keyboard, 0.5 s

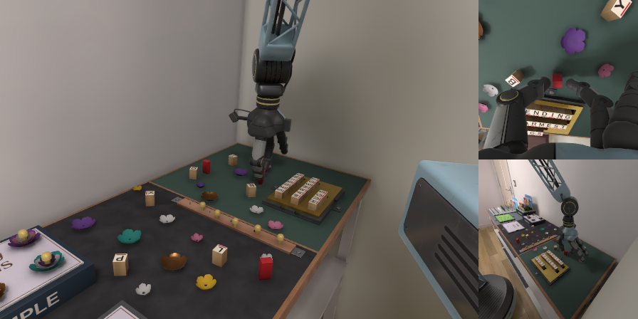R 88 348 809, 2 100 5, 37 -5 93, 28, tips 0 -27 176, 30 125 157, 0 25 178, -30 125 156. Base. Camera 394, 2 37 93, 100 -6 0

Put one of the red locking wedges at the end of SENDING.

> x14 thumb 0 8 0 middle 0 -8 0
